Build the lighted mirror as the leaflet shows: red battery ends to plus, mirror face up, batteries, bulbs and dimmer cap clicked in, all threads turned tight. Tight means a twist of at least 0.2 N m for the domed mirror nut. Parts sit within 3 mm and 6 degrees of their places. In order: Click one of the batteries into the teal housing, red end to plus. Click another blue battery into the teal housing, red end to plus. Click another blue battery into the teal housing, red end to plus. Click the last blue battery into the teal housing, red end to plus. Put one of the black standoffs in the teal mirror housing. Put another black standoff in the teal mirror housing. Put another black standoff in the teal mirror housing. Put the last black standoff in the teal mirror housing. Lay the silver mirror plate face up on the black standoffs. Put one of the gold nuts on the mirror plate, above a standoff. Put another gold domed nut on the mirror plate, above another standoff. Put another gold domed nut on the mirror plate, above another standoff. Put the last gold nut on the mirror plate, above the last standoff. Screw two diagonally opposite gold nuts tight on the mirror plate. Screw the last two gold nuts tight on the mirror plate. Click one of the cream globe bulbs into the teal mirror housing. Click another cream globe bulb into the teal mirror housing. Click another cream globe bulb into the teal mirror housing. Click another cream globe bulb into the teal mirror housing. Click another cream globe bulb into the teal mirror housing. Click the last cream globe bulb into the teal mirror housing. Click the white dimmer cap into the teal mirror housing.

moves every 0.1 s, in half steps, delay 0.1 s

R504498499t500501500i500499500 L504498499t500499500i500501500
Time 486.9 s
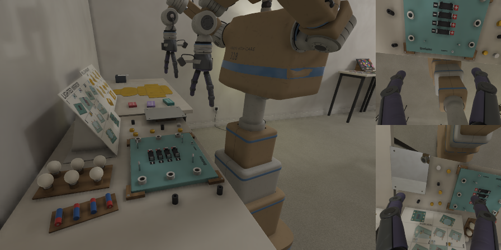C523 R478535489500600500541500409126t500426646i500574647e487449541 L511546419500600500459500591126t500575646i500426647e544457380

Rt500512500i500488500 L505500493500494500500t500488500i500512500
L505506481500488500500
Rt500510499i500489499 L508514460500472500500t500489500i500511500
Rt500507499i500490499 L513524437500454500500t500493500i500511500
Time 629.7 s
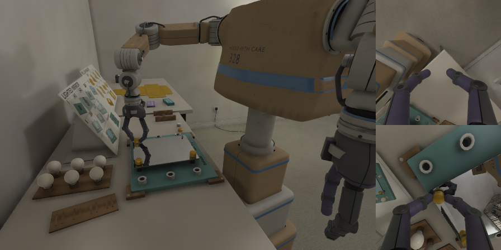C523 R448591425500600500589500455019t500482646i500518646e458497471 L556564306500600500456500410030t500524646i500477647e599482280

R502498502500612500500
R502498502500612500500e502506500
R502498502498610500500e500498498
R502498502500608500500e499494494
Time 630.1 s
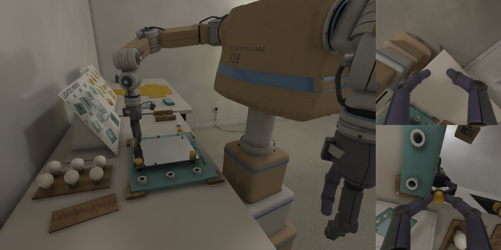C523 R448591425500600500529500404019t500482646i500518646e458498472 L556564306500600500456500410030t500524646i500477647e599482280

R502498502500610500500
R502498500500610500500e502506498
R500498502498610500500e499498496
R500498502500610500500
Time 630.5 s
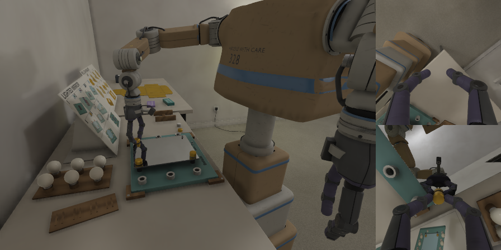C523 R448591425500600500452500412019t500482646i500518646e458499472 L556564306500600500456500410030t500524646i500477647e599482280

R502498502500610500500
R502498502500602500500
R500498502500566500500
R500498502500526502500
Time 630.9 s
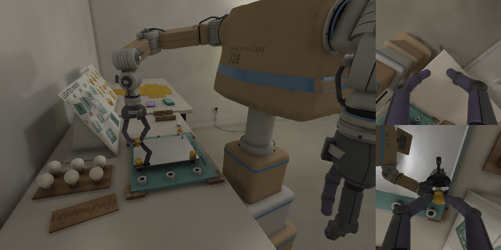C523 R448591425501600500405501469019t500482646i500518646e459502472 L556564306500600500456500410030t500524646i500477647e599482280

hold
hold
R500496502t500506498i500491497 L500498498500496500500
R500494502t500502499i500497499 L499498494500492500500
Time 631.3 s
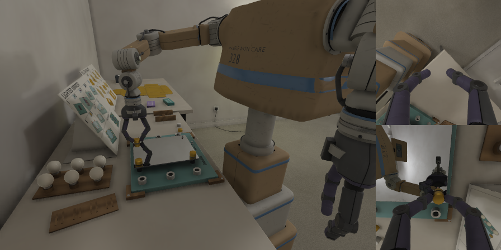C523 R448591425500600500404500473019t500482646i500518646e459502472 L556564306500600500457500410030t500524646i500477647e599482280

R500484502t500499500i500501500e497482496 L501496496
R502474502500498500500t500497500i500503500e498472500
R507466503500486500500t500496500i500505500e498466502
R511466506500468500500t500493500i500507500e499458504
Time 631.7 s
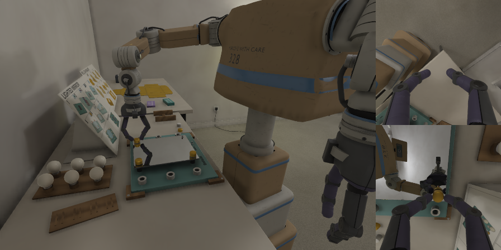C523 R448588424500600500404500472023t500480646i500520646e458497472 L556564304500600500460500408030t500524646i500477647e599482280

R520470511500442500500e496454503
R529478516500424498500
R535482517500412498500
R537488519500410498500
